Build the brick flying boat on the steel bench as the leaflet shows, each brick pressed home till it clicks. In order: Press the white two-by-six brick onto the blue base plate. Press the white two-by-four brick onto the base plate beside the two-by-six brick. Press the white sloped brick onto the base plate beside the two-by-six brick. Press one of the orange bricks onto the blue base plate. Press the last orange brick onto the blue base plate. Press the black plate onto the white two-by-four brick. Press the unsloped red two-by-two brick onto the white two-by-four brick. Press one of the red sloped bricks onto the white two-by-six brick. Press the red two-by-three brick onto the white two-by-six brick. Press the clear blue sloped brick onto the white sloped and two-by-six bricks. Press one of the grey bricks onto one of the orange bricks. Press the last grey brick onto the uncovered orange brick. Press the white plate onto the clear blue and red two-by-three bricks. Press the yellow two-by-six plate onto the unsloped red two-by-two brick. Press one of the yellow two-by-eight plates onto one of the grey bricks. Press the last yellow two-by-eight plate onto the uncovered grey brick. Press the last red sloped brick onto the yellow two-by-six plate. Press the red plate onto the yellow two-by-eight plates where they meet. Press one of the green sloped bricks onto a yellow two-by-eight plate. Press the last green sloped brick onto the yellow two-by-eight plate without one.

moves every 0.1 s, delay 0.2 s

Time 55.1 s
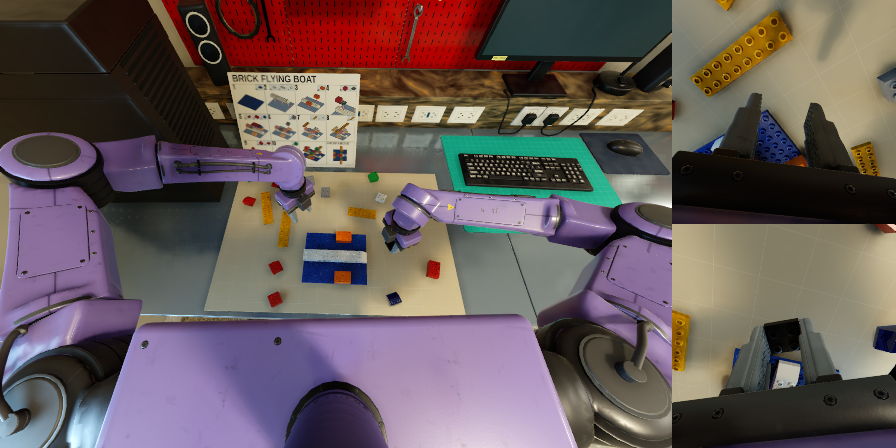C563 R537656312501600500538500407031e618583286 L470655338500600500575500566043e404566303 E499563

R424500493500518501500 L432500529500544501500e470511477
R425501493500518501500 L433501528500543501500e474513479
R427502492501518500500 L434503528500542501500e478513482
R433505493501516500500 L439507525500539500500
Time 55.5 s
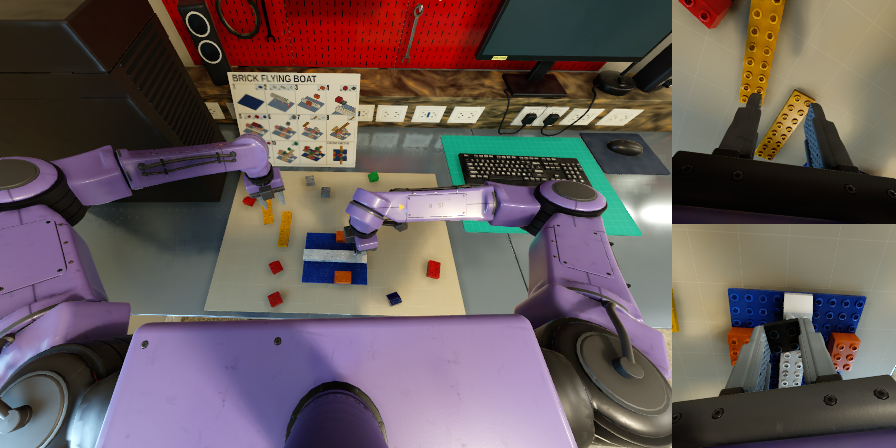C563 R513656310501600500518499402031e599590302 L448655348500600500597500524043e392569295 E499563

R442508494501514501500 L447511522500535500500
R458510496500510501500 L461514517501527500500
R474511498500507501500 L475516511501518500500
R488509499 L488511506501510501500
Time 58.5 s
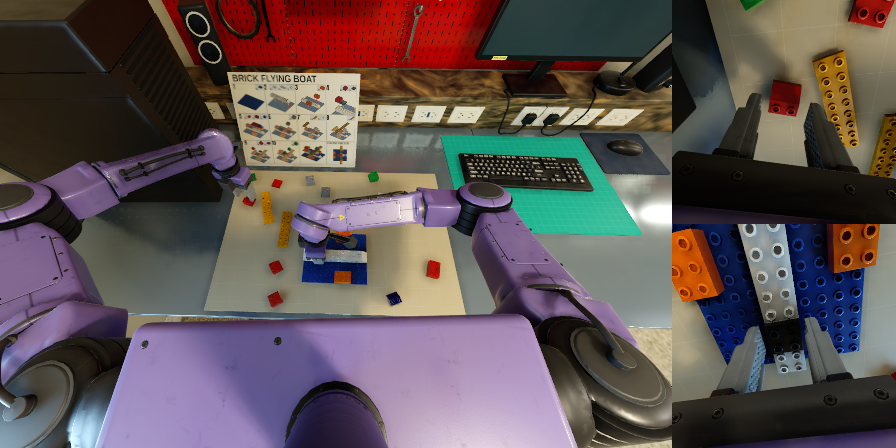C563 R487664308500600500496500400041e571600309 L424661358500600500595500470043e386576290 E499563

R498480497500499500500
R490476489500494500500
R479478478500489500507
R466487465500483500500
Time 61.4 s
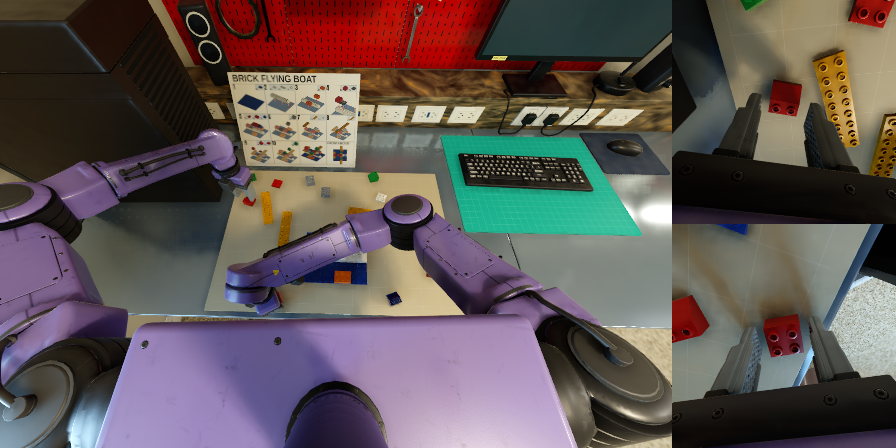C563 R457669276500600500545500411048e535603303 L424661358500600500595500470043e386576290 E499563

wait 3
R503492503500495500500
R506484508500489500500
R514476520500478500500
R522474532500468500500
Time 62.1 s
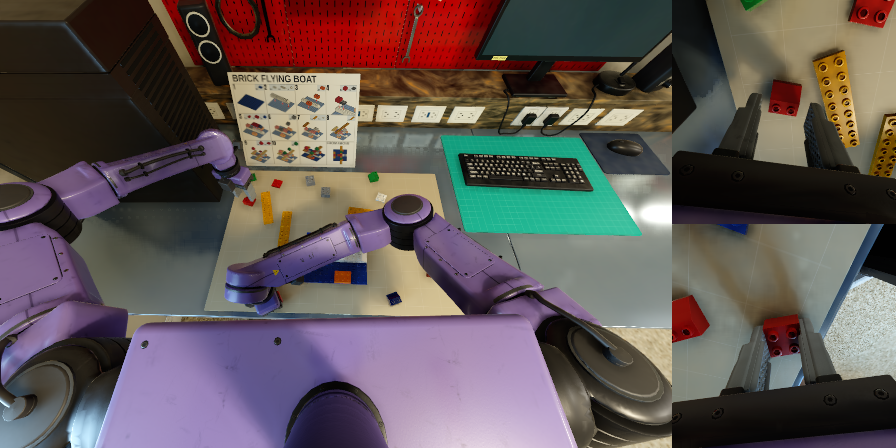C563 R457668276500600500546500411030e536602303 L424661358500600500595500470043e386576290 E499563

R530475543500459500500
R534479549500455500500
R535483552500453500500
R535487551500454500500
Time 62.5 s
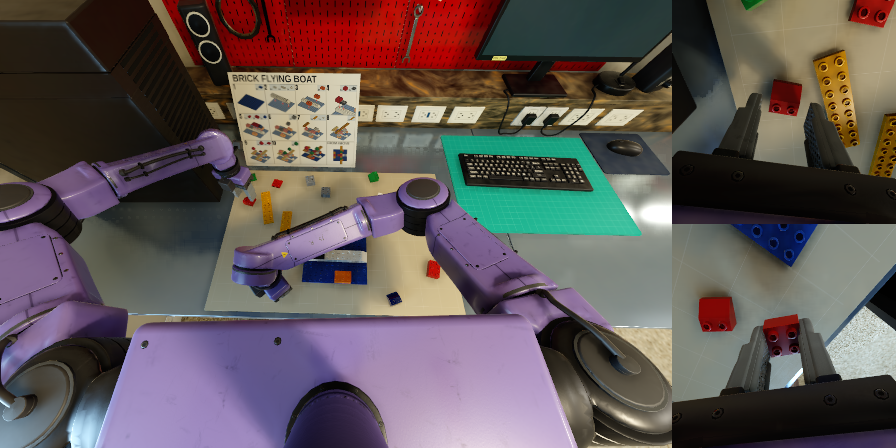C563 R463661285500600500570500429030e542594309 L424661358500600500595500470043e386576290 E499563

R532494546500459500500
R527500539500465500500
R519507527500475500500
R511510517500484500500
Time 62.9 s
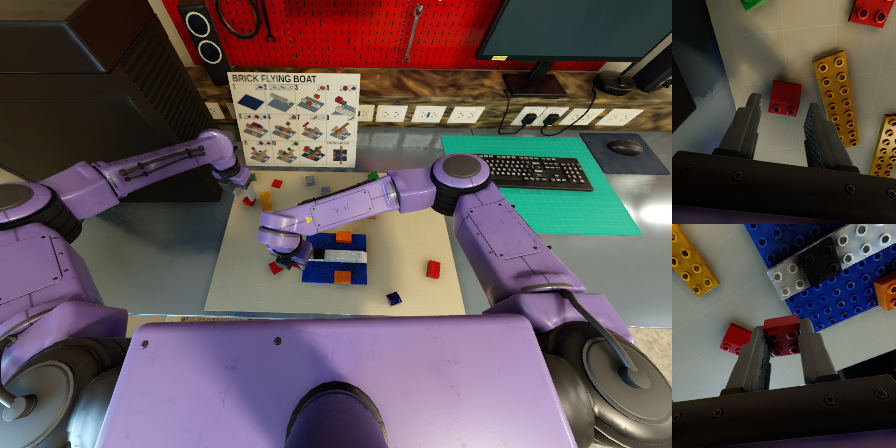C563 R474656301500600500596500472030e555585313 L424661358500600500595500470043e386576290 E499563

R505509507500491499500
hold
hold
R501501500500500500500
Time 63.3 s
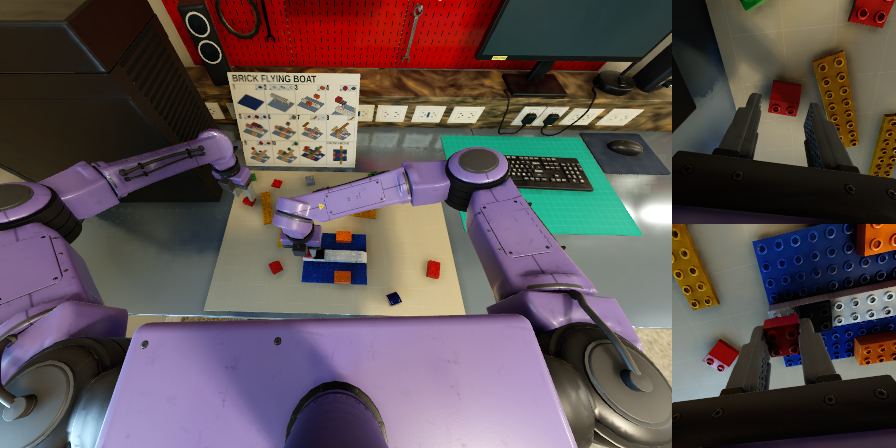C563 R479658308500600500600500495030e560583314 L424661358500600500595500470043e386576290 E499563

R501500500
hold
R500501500
R500504499
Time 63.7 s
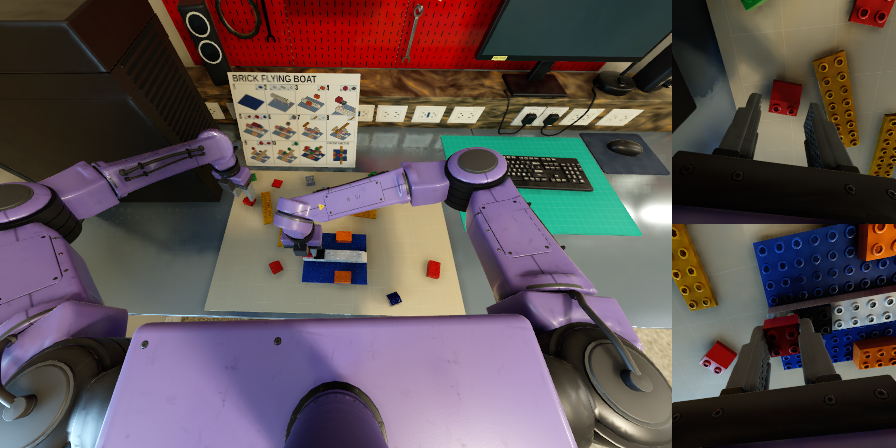C563 R479659308500600500600500496030e560583314 L424661358500600500595500470043e386576290 E499563

R501506499
R501506499
R501504500
R501503500
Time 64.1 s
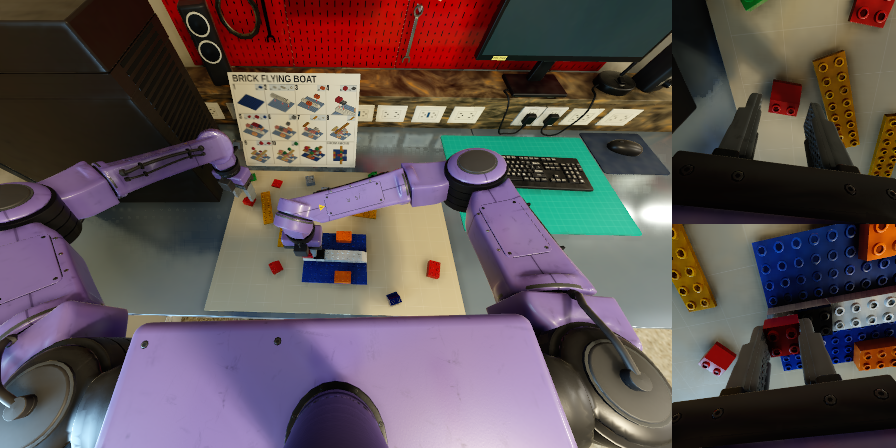C563 R479660308500600500600500496030e560584314 L424661358500600500595500470043e386576290 E499563

R500503500
R500505500
R500508500
R500512500
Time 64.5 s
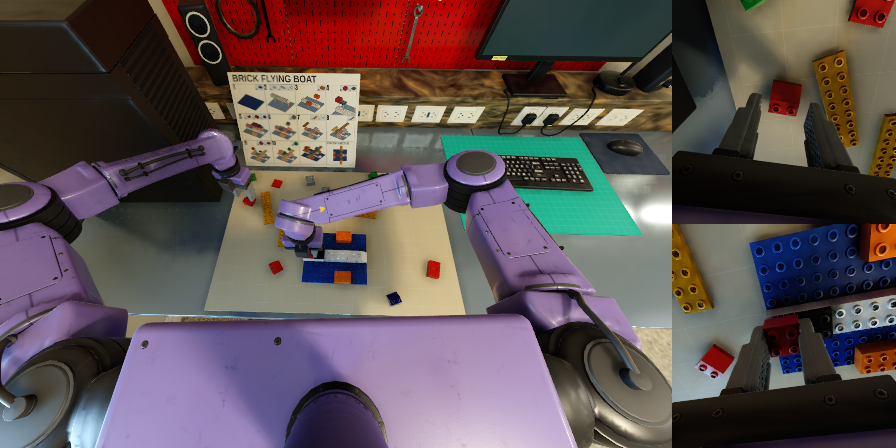C563 R479661308500600500600500496030e560584314 L424661358500600500595500470043e386576290 E499563

R500515500
hold
hold
hold
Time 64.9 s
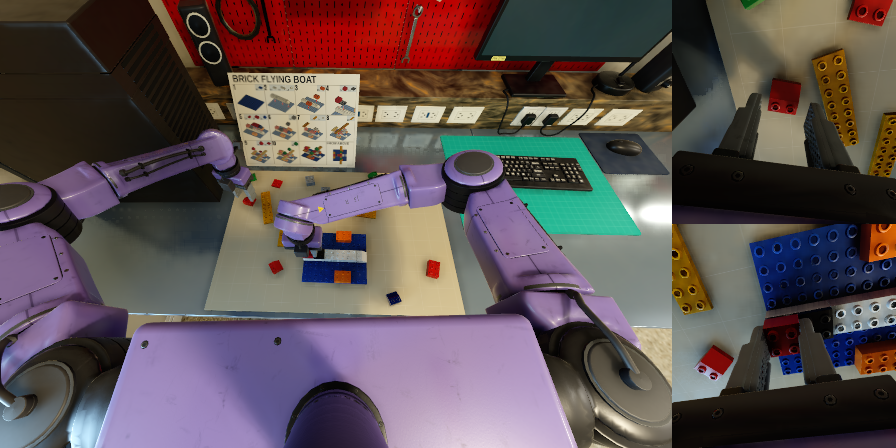C563 R479662309501600500600499496031e559584314 L424661358500600500595500470043e386576291 E499563

R500515500
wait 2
R500508500
R500501500
R500500500
R500500500499500502510
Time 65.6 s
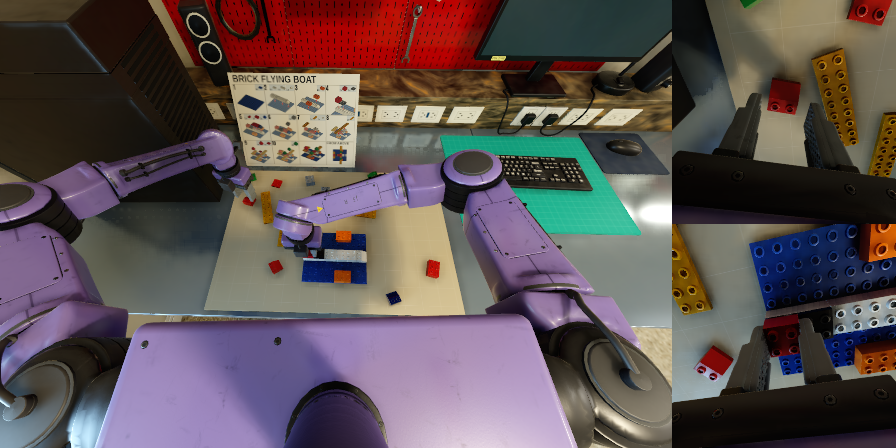C563 R479661309502600501600498496031e558584314 L424661358500600500595500470043e386576291 E499563

R500500500
R501500500500500501500
R500500500
R500499500
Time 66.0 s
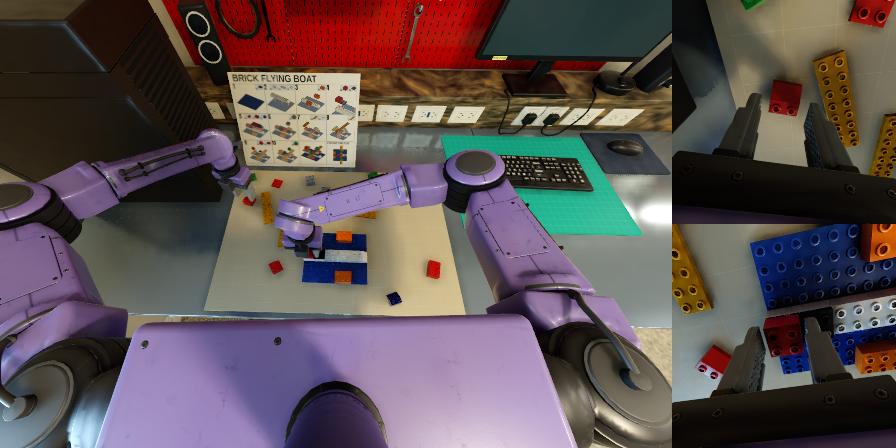C563 R479661308501600500600499496040e560584314 L424661358500600500595500470043e386576290 E499563

R500494500
R500489500
R500484500
R500483500
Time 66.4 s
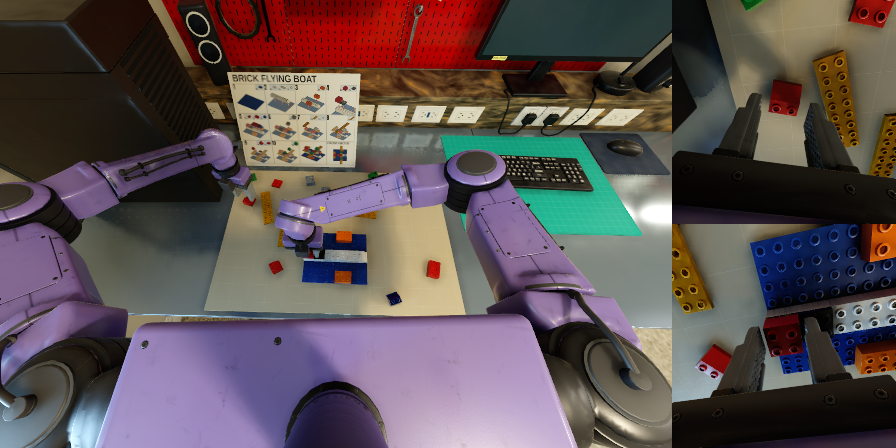C563 R479661308500600500600500496041e560584314 L424661358500600500595500470043e386576290 E499563

hold
R500493500
hold
hold
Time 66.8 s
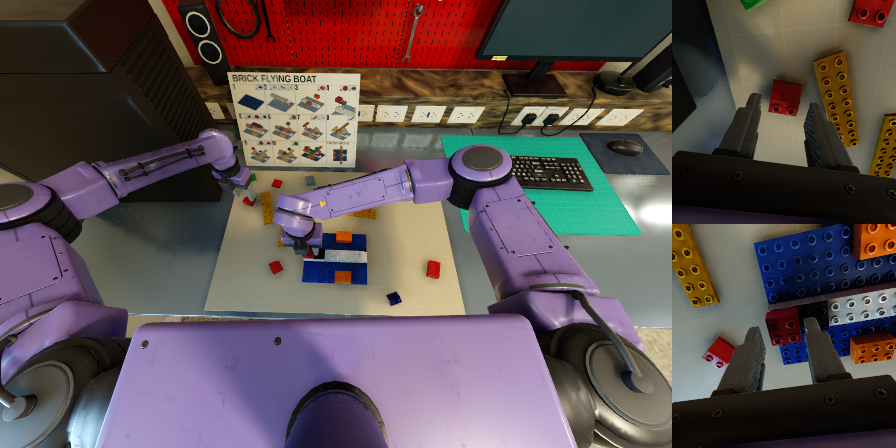C563 R479656308500600500600500496041e561582314 L424661358500600500595500470043e386576290 E499563

hold
R500500499500500500460
hold
hold
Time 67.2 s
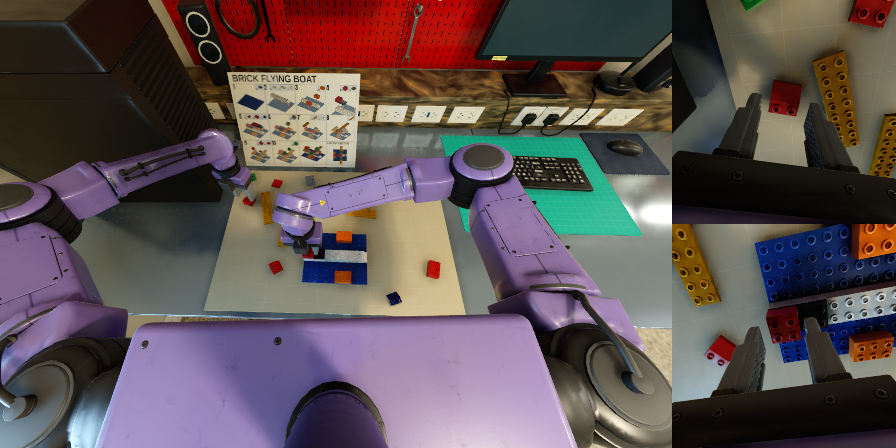C563 R479655308500600500600500496041e561581314 L424661358500600500595500470043e386576290 E499563

hold
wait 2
R501502500
R501506500
R501510500
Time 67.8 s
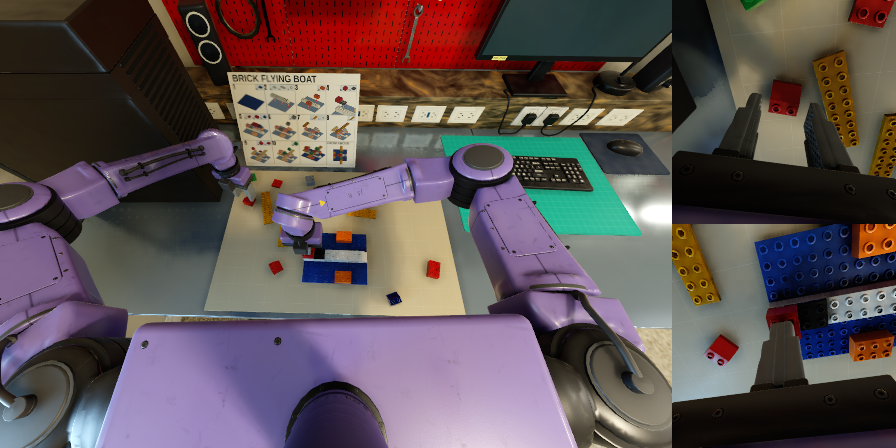C563 R479655308500600500600500496000e561581314 L424661358500600500595500470043e386576290 E499563

R500512500
R500512500
R500513500
R500514500
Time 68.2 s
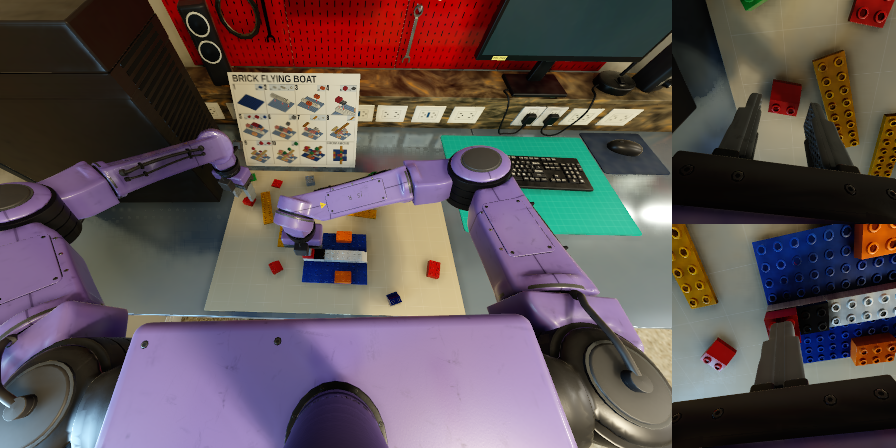C563 R479658308500600500600500496000e560582314 L424661358500600500595500470043e386576290 E499563

hold
hold
hold
R500507500 L499508502
R500501500 L499514502
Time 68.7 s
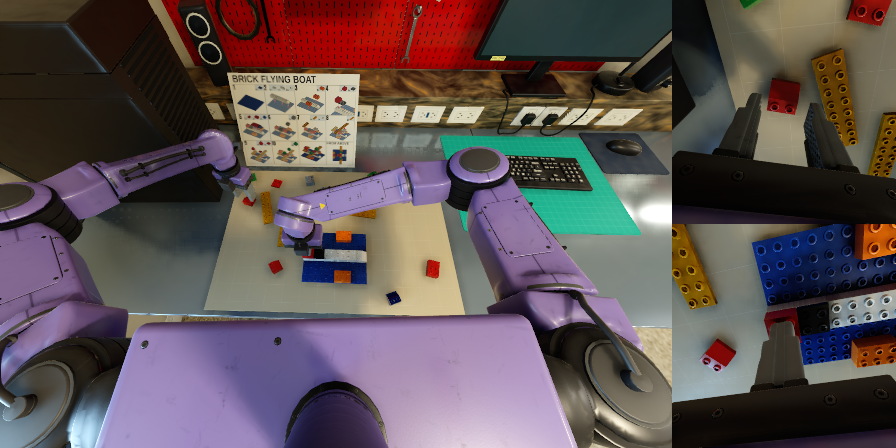C563 R479658309500600500600500496000e560583315 L424661358500600500595500470043e385576291 E499563

R500498500 L499520502500501500500
R500496500 L500520501
L501515500
R500496500 L500509500
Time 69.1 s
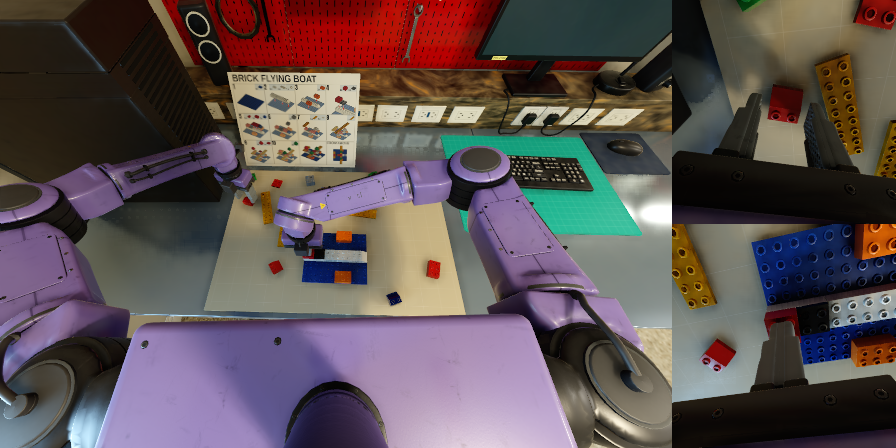C563 R479658308500600500600500496000e561582314 L424665358500600500595500470043e387577290 E499563

L500505500
L500502500500500500460
R500498500 L500501500500500500460
R500496500 L500500500500500500464
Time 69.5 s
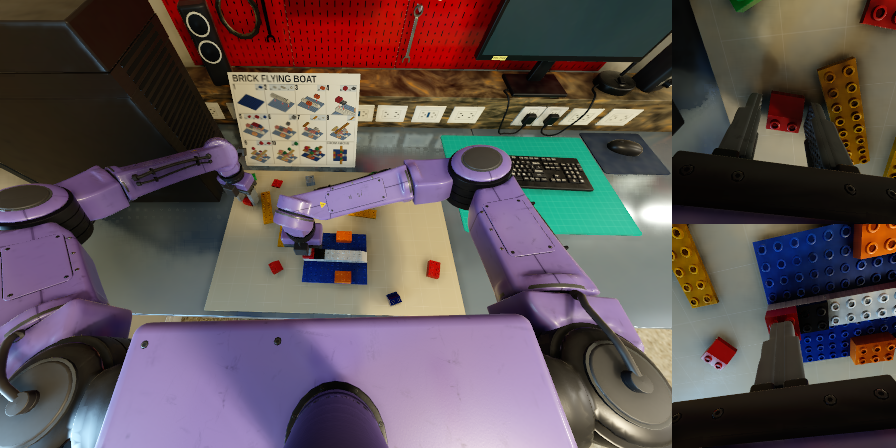C563 R479657308500600500600500496000e561582314 L424668358500600500595500469043e387578291 E499563

hold
R500497500
hold
hold
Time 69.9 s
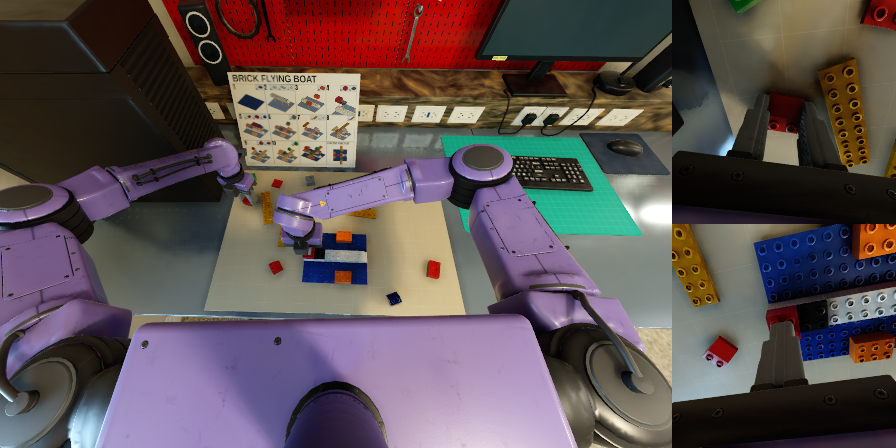C563 R479656308500600500600500496000e561581314 L424669358500600500595500469030e388579291 E499563

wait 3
R509496498 L503491497500497500500e496499496
R520493497500501500500 L508481494500492500500
R537493496500503500500 L522473484500482500500
R551496494500504500540 L537470474500471500500
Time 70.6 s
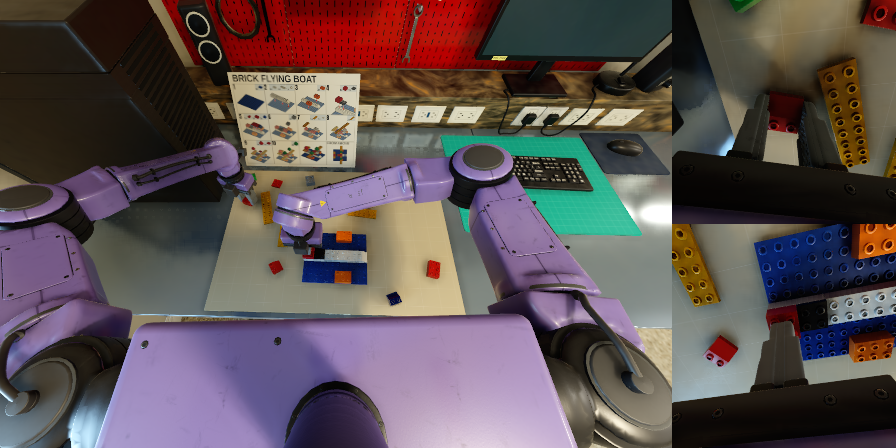C563 R480655308500600500600500496000e561581314 L425668358500600500595500470030e387578291 E499563

R563500493500505500540 L550474465500462500500
R568503492500505500540 L557479459499458500500e505483505
R570505492500505500515 L560485457499456500500e508487508
R569506491500505499500 L560488456499456500500e513487512
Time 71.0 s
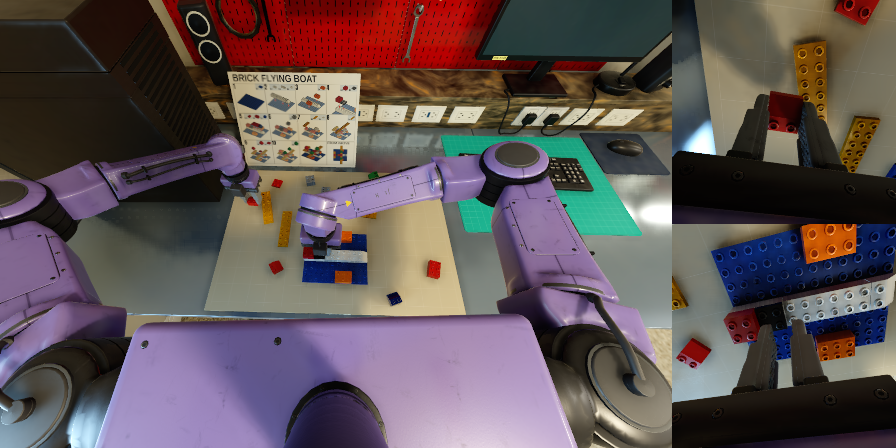C563 R494654306500600500600500492033e575579313 L434659352500600501600500496030e386573290 E499563

R569507491500505499500 L561489456499455499500
R570507491499505499500 L561490455500455499500
R570507491499506499500 L561489455500455499500
R570507492500506499500 L561490455499455500500e535482523
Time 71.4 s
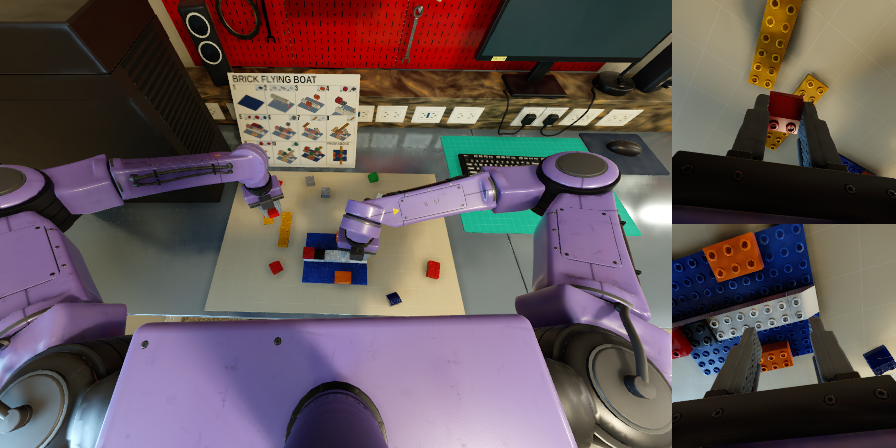C563 R515656304500600500599501487048e596578305 L453656338500600500590500543030e389569293 E499563

R570508491500505499500 L561490456499455500500e541482524
R570507492500505500500 L560492456499456500500e547483524
R570507492500505500500 L559495457500457500500e550482522
R568507493500505500500 L556501459500459499500e554487520
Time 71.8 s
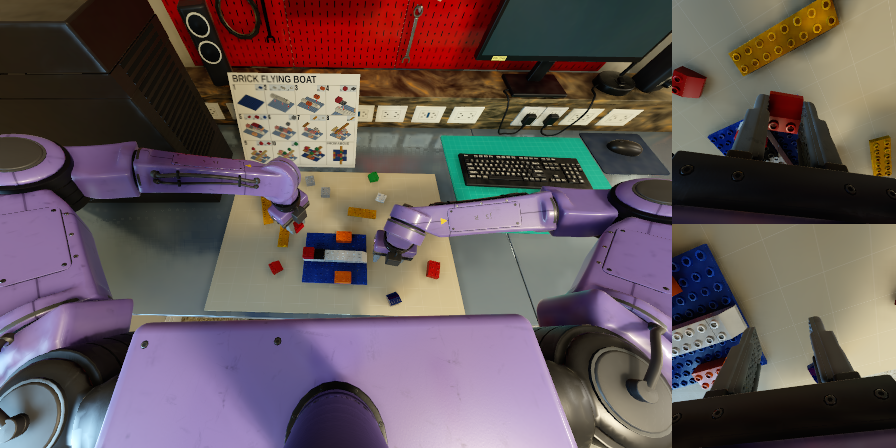C563 R538658302500600500598500481048e616576289 L473652324500600500559500581030e400563300 E499563

R563507493500505499500 L545511466500466499500
R555506494500504499500 L533520475499474499500
R543505494499503499500 L518524486499484499500
R532503495499502499500 L508522494
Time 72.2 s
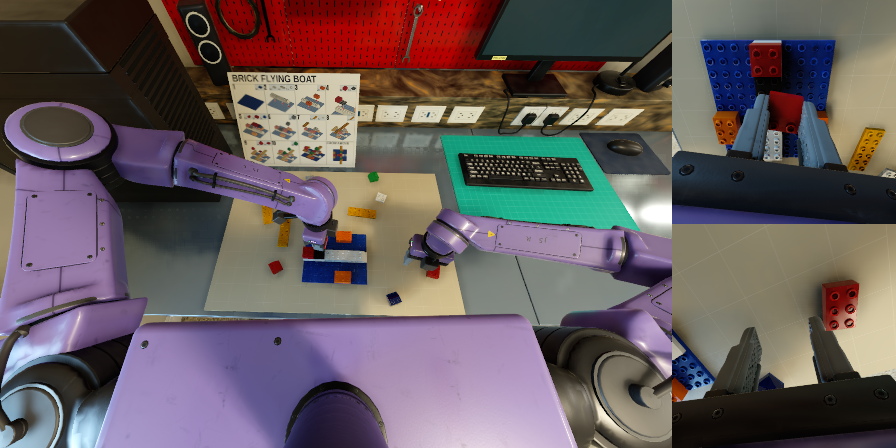C563 R559660299499600500597501475048e630575264 L490651311500600501518499598030e416558307 E499563

R519502497 L502515499
R510501498500501499500
hold
hold
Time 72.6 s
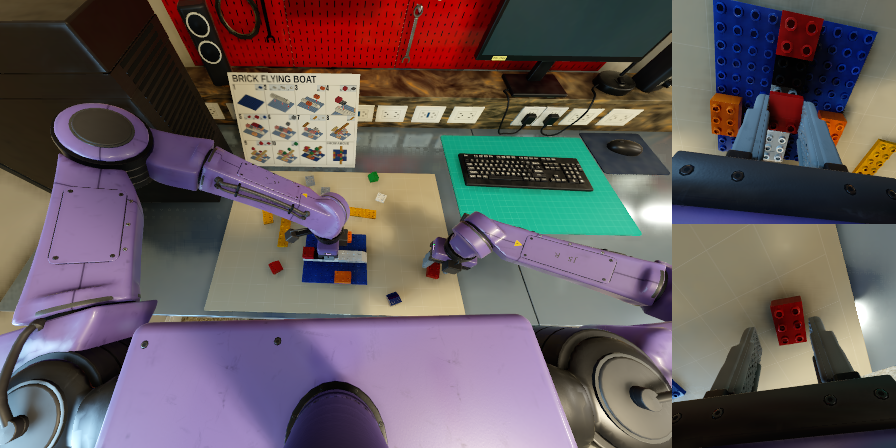C563 R571661298499600500596501473048e633577249 L495658307500600500504500600030e423561309 E499563

R500500500
hold
L499501500
L499503500
L499505500
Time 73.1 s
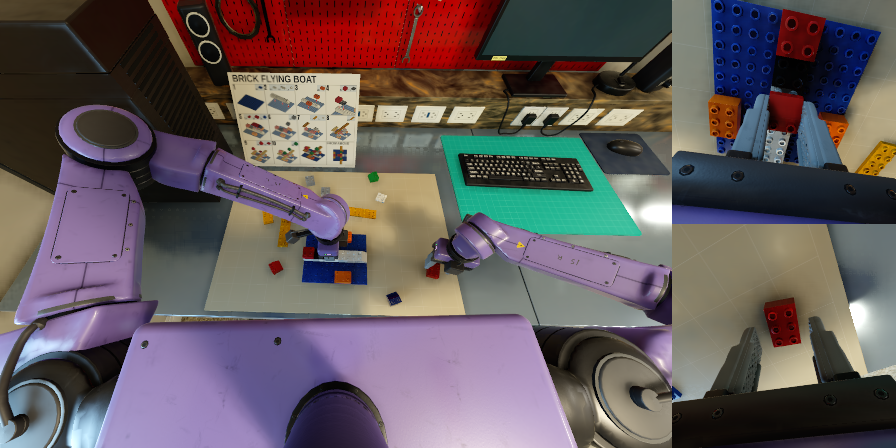C563 R572661297500600500596500472048e633577248 L496659307500600500504500600030e423561309 E499563

L499505500
L499505500
hold
L500504500e499506501
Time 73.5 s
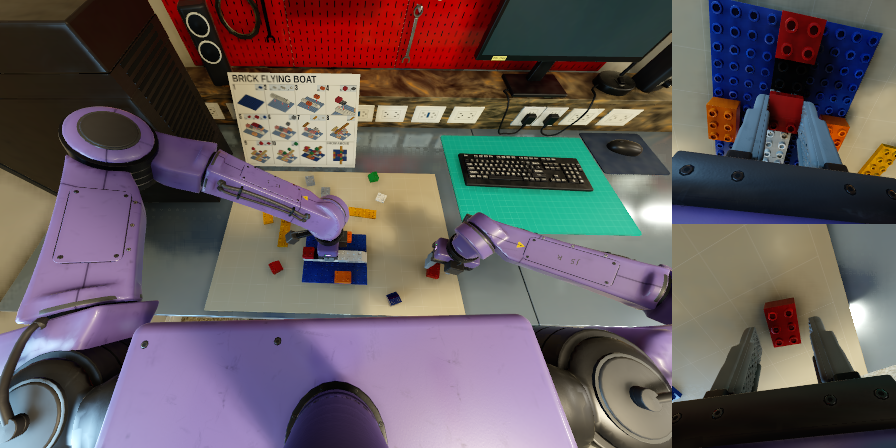C563 R572661297500600500596500472048e633577248 L495661307500600500504500600030e423562310 E499563

L500505500
L500508500
L500512500
L500514500
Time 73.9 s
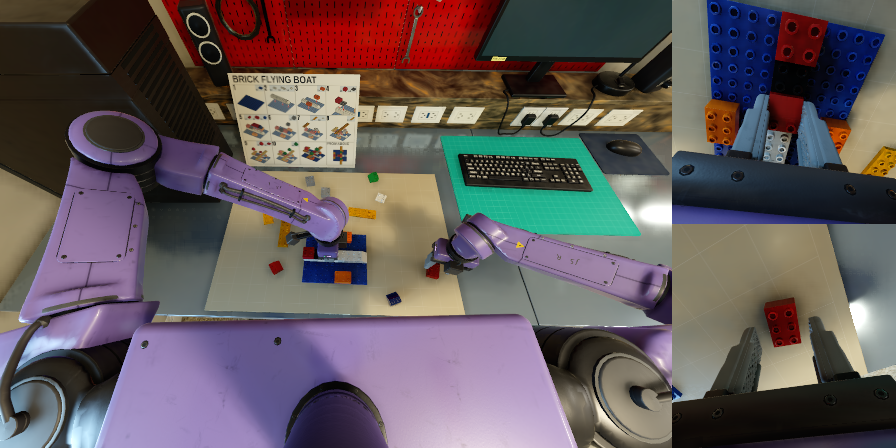C563 R572662297500600500596500472048e633577249 L495662307500600500504500600030e423564310 E499563

hold
hold
hold
R500507502 L500506500
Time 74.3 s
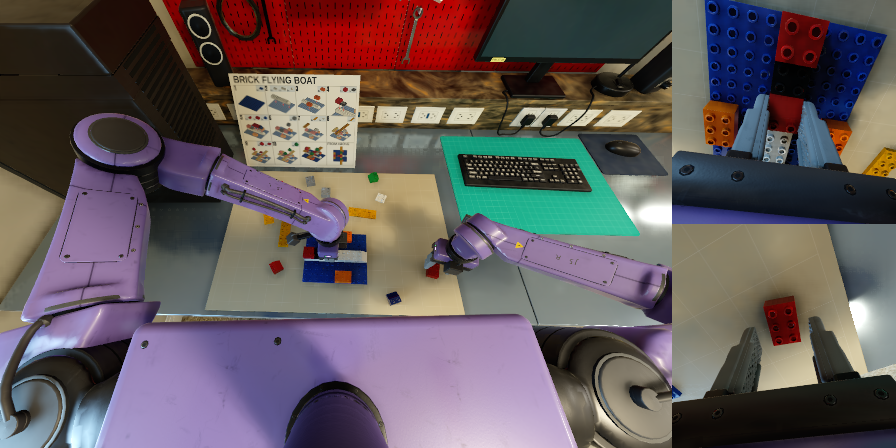C563 R572662298500600500596500472048e634577250 L495663308501600500504500600030e424564311 E499563

R500513502 L500501500
R500518501 L500500500
R500519501500499500500
R500515500
R500510500
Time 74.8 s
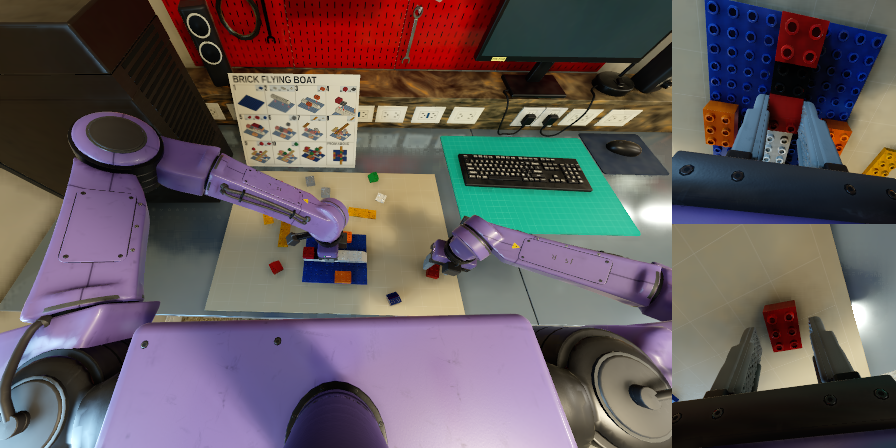C563 R572665298500600500596500472048e633577251 L495663307501600500504500600030e423564310 E499563

hold
hold
hold
hold
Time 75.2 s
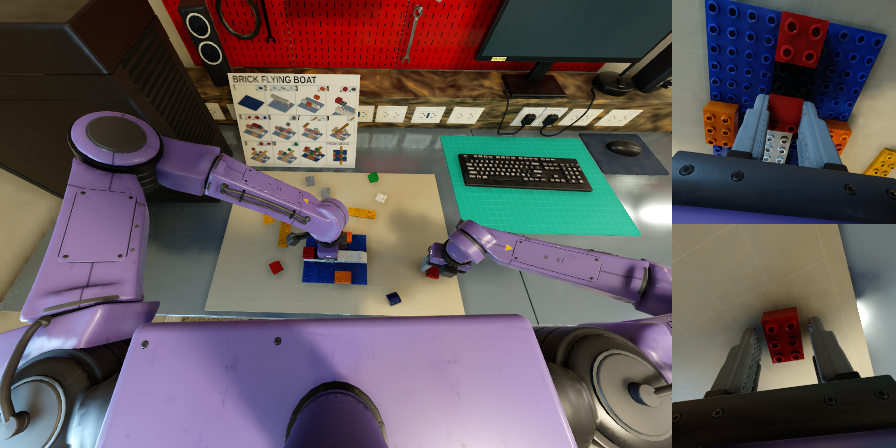C563 R572669298500600500596500473048e633577253 L495663307501600500504500600030e424564310 E499563

R500500500500500500460 L500500499500500500510
R500500500500500500460
R500500500500500500460
R500500500500500500490
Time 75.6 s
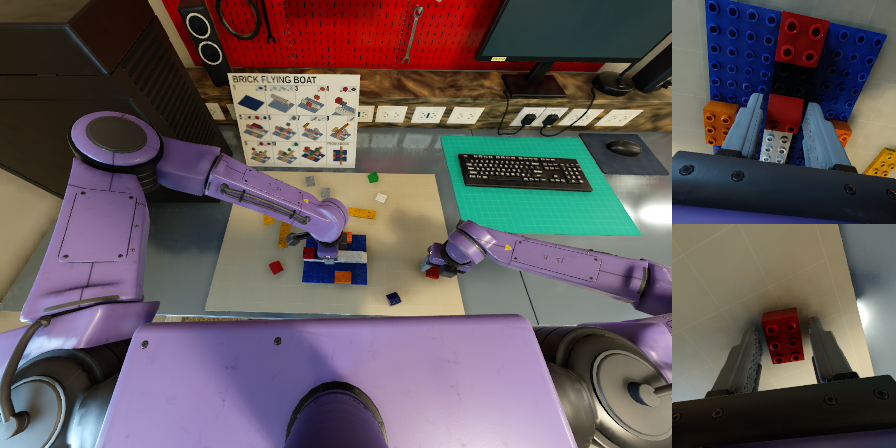C563 R572669297500600500596500473033e633577253 L495663307501600500504500600040e424564310 E499563

R500500500500500500490
R500500500500500500490
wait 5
R492494500500494500500 L499489500
R483488502500486500500 L496479501500501500500e492489496
R467483505500473500500 L484473501500503500500e478483491
R453481508500462500500 L469476502500507500500e465487487
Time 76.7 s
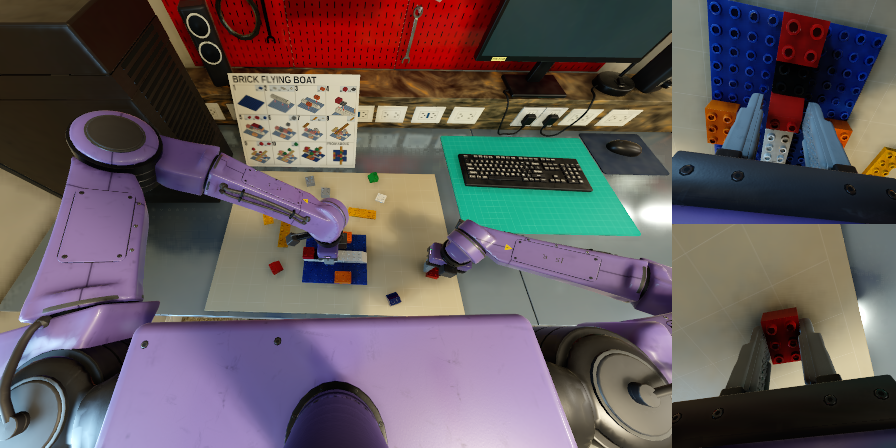C563 R571668298500600500597500475030e633577253 L495662307500600500504500600040e423563310 E499563

R441482509500454500500e477495567 L451484503500510500500e449491480
R435483509500450500500 L438493504500513500500e440497474
R432485508500448501500 L429501503500514501500e435503467
R431486508500448501500 L428505502500514501500e435507461
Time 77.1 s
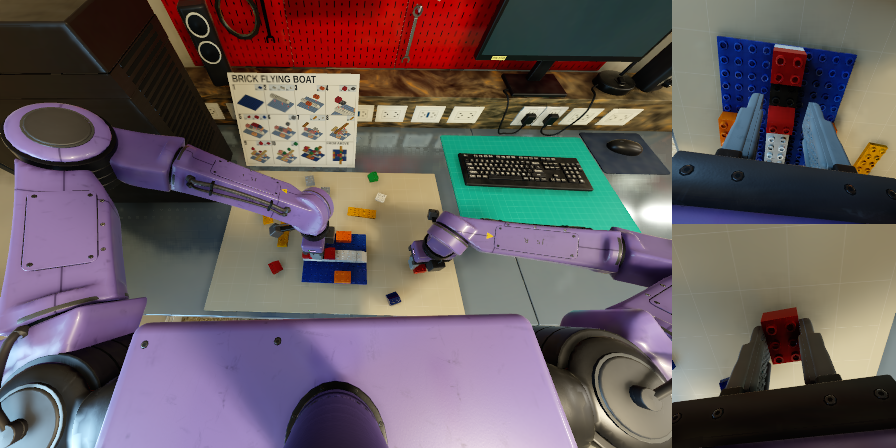C563 R557662300501600500599499516030e629575267 L485654308501600500512500599040e413558306 E499563

R432487508500448501500 L433507501500513501500e440510458
R432487509500448501500 L441508501500512500500
R432488509500448501500 L453507502500510500500
R433490509500449501500 L465505502500507501500
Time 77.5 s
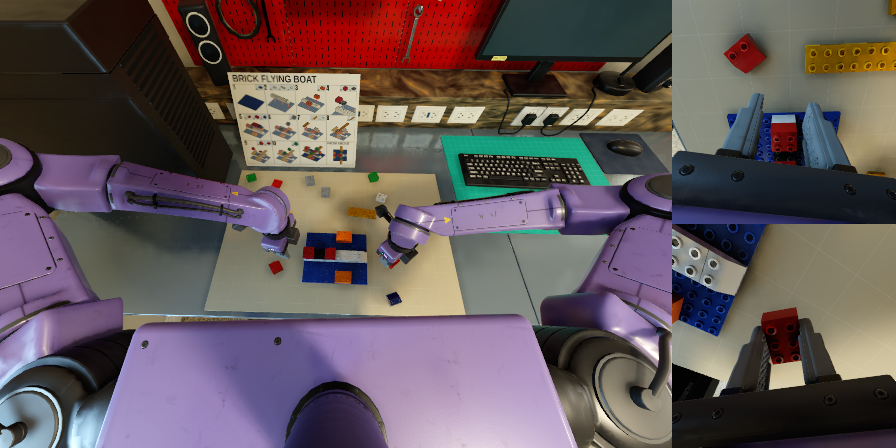C563 R535658303501600500574499568030e615572291 L463655309501600500527499596040e393560295 E499563

R439494508499454501500 L479503501
R447497507500460501500
R461502506500470501500 L497500500
R475506504500480501500
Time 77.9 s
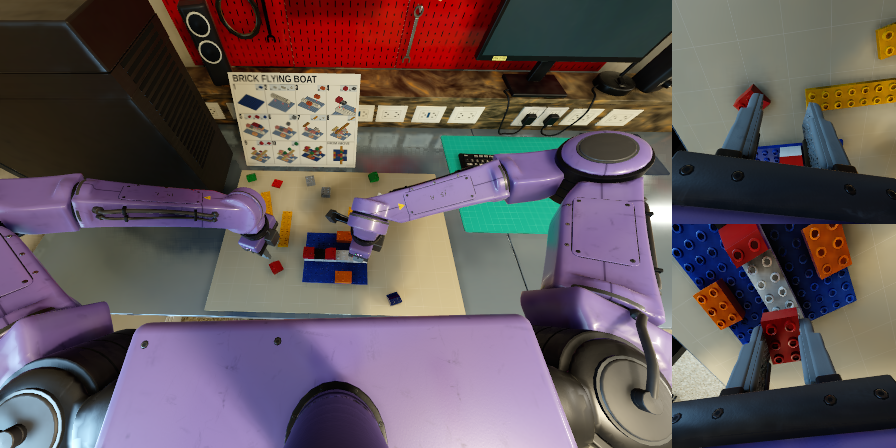C563 R515655306501600500527500596030e594568307 L452657309500600500534500594040e383562285 E499563

R487506502 L500500500500500500500
R495504500500495500500
R499502500
hold
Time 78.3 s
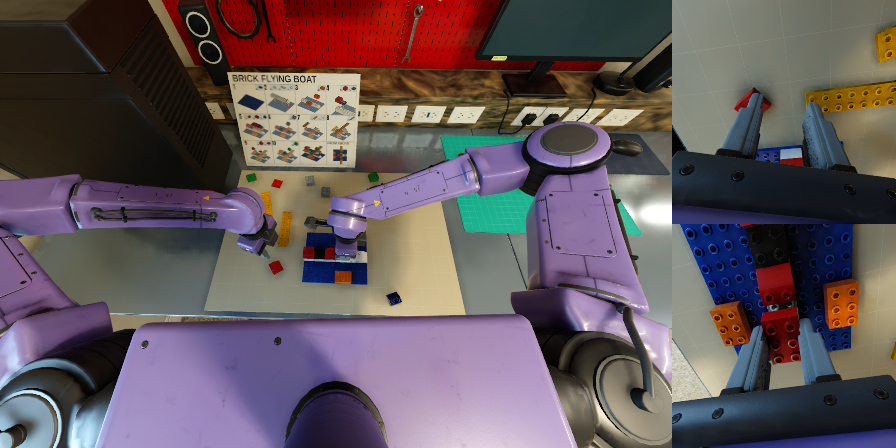C563 R506656307500600500505500600030e583568311 L451657309500600500534500594040e382562284 E499563

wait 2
R499504501
R499507501
R498510501
R499510500
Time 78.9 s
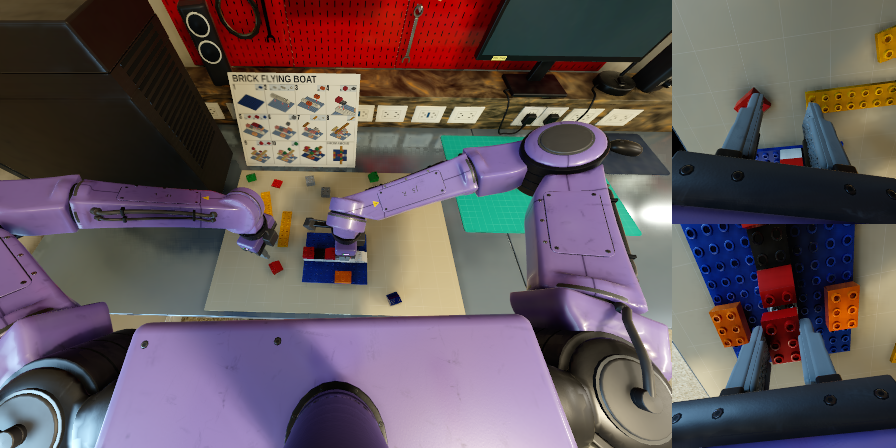C563 R506657307500600500504500600030e582568311 L451657309500600500534500594040e382562284 E499563

R499509500
R500507500
R500507500
R500508500
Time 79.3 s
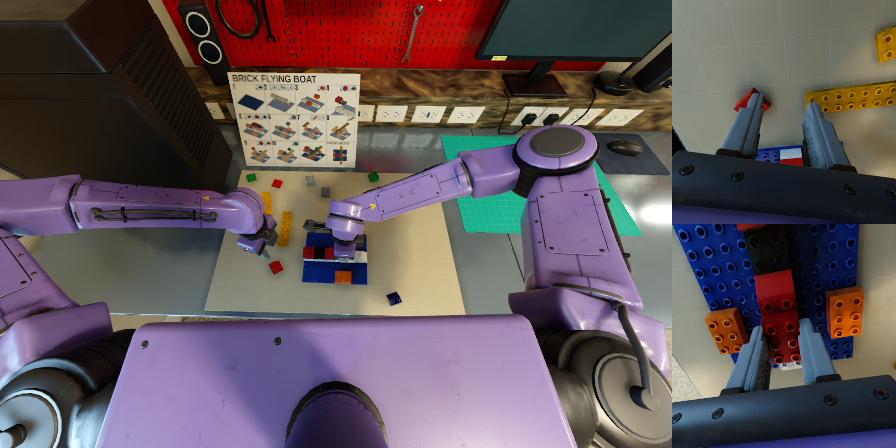C563 R505660307500600500504500600030e581570312 L451657309500600500534500594040e382562284 E499563

R500511500
R500513500
R500514500 L500500500
hold
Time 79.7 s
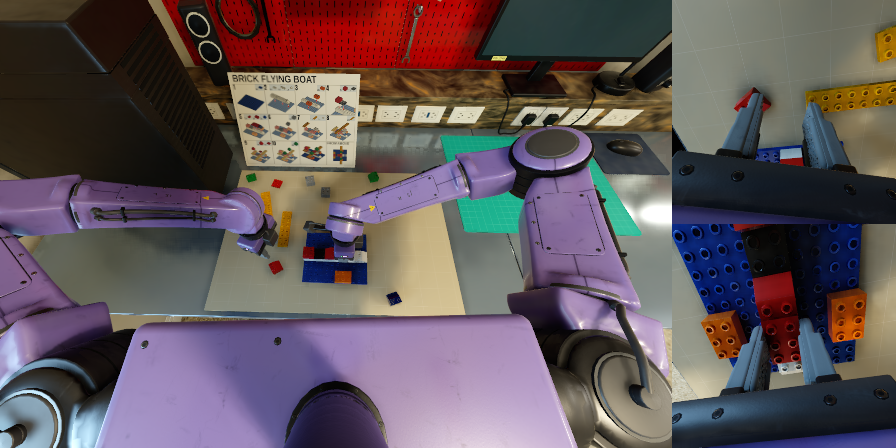C563 R505662307500600500504500600030e581571312 L451657310500600500534500594040e382562285 E499563

hold
hold
R500506500
R500501500
R500500500
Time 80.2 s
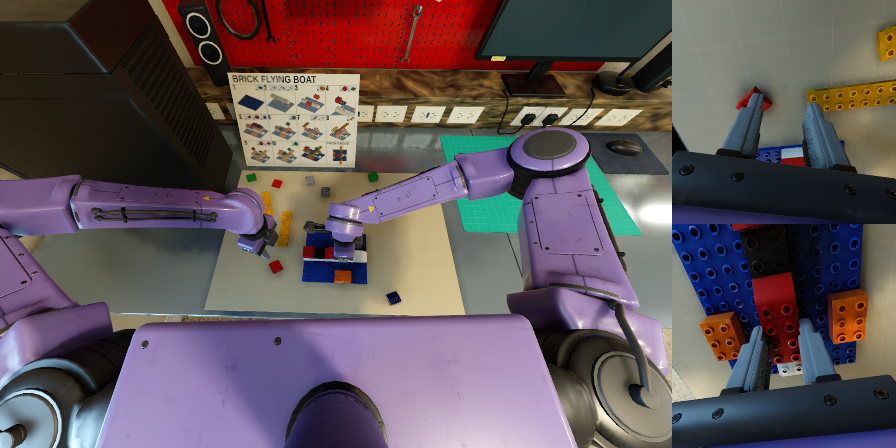C563 R505662308500600500504500600030e580572313 L451657310500600500534500594040e382562285 E499563

R500500500500500500510
hold
hold
hold
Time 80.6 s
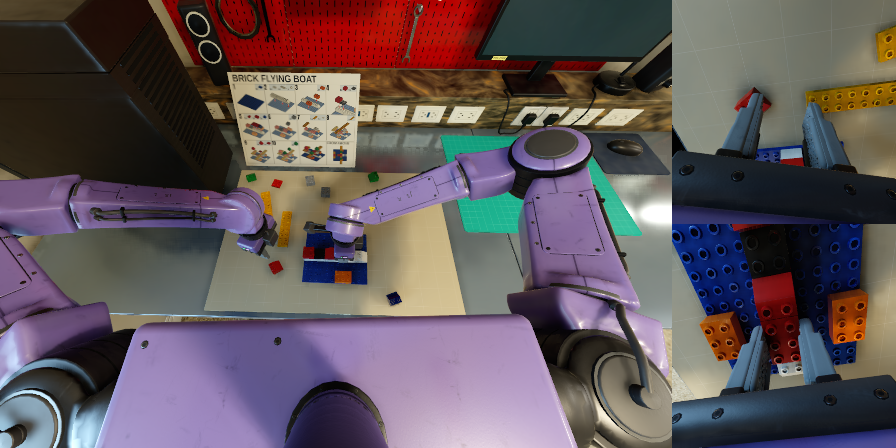C563 R505662307500600500504500600030e581571312 L451657309500600500534500594040e382562284 E499563

R500498499
R500490500
R500480501
R502473506
R505471513 L501499499500501500500
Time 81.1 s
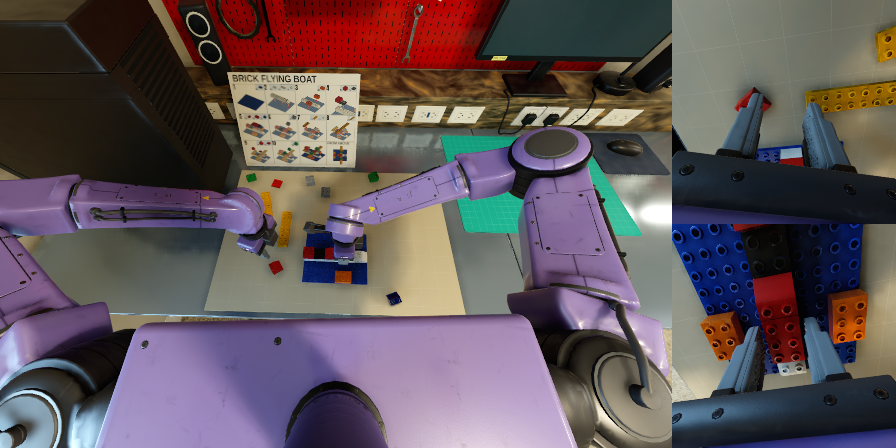C563 R505661307500600500504500600040e581571312 L451657309500600500534500594040e382562284 E499563

R510476528 L507493497500502500500
R515484543 L516487494500505500500
R519494556499501500500 L532485489500510500500e521491520
R522501562 L548489483500514500507e533492532
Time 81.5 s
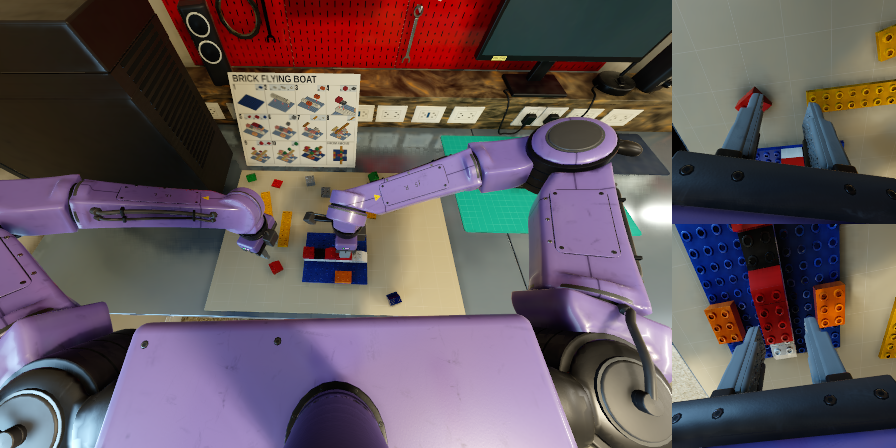C563 R506653311500600500504500600040e584566311 L452656309500600500535500594040e382562284 E499563

R523506564 L559495478500517500500e546495541
R523508565 L565500476499519500500e558498545
R523510564 L567503475499520500500e564501543
R522510563501500500500 L568505475500520500500e568505539
